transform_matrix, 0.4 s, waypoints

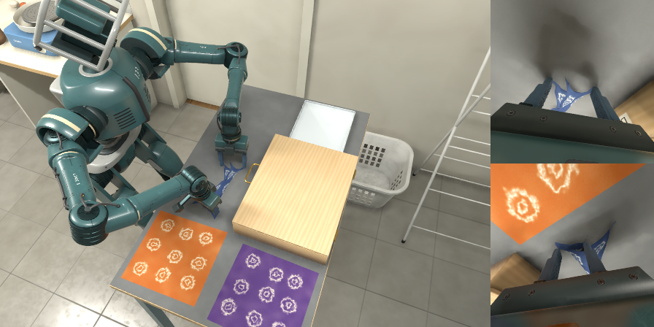R 428 -138 25, 5 15 -99, -96 28 0, 43. L 421 66 14, 4 -17 -99, 98 22 0, 73. Base. Camera 827 -661 1091, -27 55 -79, 92 38 -5
right matrix: -0.277 -0.960 0.048 0.428 -0.947 0.281 0.155 -0.138 -0.162 -0.003 -0.987 0.025; gripper: 0.043
left matrix: -0.217 0.975 0.043 0.421 0.961 0.221 -0.166 0.066 -0.172 0.005 -0.985 0.014; gripper: 0.073
base: 0.000 0.000 0.000

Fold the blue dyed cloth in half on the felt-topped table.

right matrix: -0.278 -0.960 0.045 0.430 -0.947 0.281 0.154 -0.138 -0.161 0.000 -0.987 0.015
left matrix: -0.218 0.975 0.035 0.420 0.961 0.220 -0.164 0.067 -0.168 -0.003 -0.986 -0.008; gripper: 0.074
